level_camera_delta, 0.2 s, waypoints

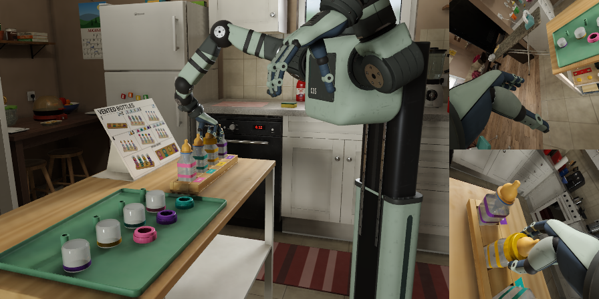R -64 312 1519, 0 100 0, 96 0 27, 50, tips 8 9 104, 21 72 105, 7 72 105, -8 36 47. L 121 47 624, 0 100 0, 96 0 26, 81, tips 13 10 103, 18 -89 104, 3 -90 105, -11 -90 102. Base. Camera 442, 0 23 97, 100 1 0

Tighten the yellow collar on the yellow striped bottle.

R500500499499512501484t511523497i499488499m498487498r500500500 L500500500 B500500500
